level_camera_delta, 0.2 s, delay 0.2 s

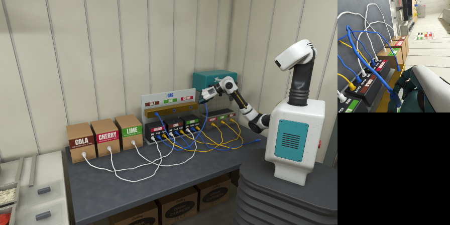R 224 455 1395, -36 73 58, -85 0 -53, 4, tips 17 33 107, 19 59 108, 7 45 63, -10 43 55, -22 42 51. Base. Camera 753, 0 35 94, 100 0 0

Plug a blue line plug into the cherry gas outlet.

R478552563497506498496t501509496i502489494m500500500r500500500l501500500 B500500500
